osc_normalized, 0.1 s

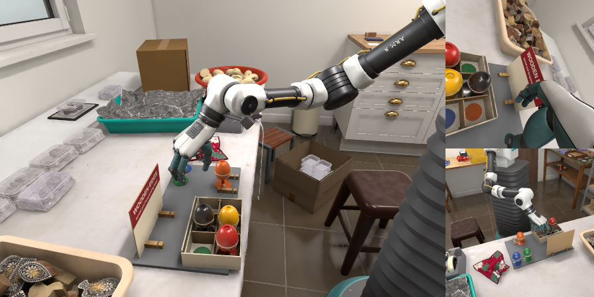R 500 -502 131, 0 -13 -99, 100 8 -1, 58, tips 15 10 124, 24 83 125, 7 83 125, -10 41 66, -21 39 59. Base. Camera 759 5 546, -49 -70 -52, -81 58 -2

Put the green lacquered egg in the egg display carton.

[-0.022, -0.147, -0.008, -0.029, -0.002, 0.000, -0.21, 0.000, 0.000, 0.000, 0.000, 0.000, 0.000, 0.000, 0.000, 0.000, 0.000, 0.000, 0.000, 0.000, 0.000, 0.000, 0.000, 0.000, 0.000]
